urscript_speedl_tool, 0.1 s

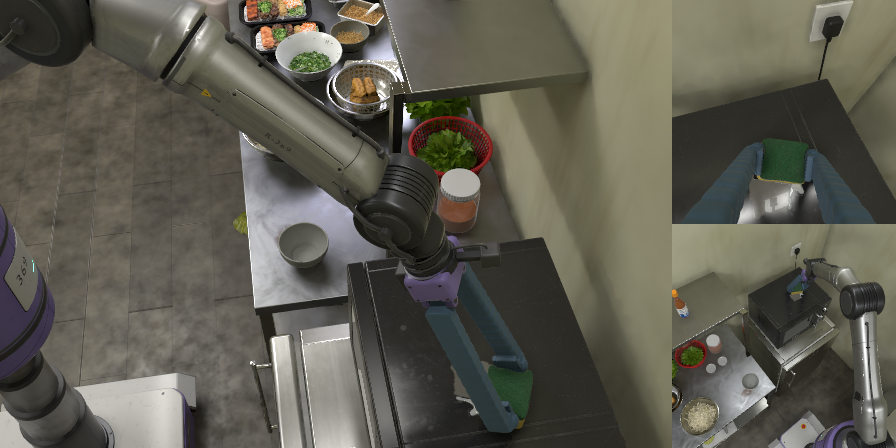R 214 1027 510, 41 90 -13, -29 0 -96, 68. Camera 1402, -3 78 63, 100 4 0

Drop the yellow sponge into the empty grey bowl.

speedl(in_tool([-0.156, -0.001, -0.069, 0.00, 0.00, 0.00]), a=5)
rq_move(165)
